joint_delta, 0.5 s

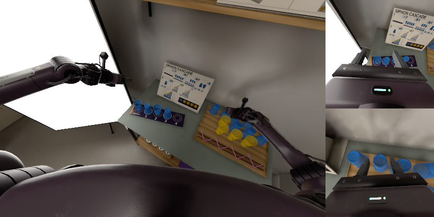R joints 23 50 -38 66 -20 -24 -108, 625 -463 872, 65 -14 -75, -22 -98 0, 59. L joints 105 75 -113 113 -34 -15 -76, 598 274 1147, 72 -22 -66, -29 -96 1, 78. Torso joints 863. Base. Camera 127 6 1562, 56 5 -83, 9 -100 0

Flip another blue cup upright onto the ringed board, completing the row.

R512473484452522520479500 L500501500502500499500500 B500500500
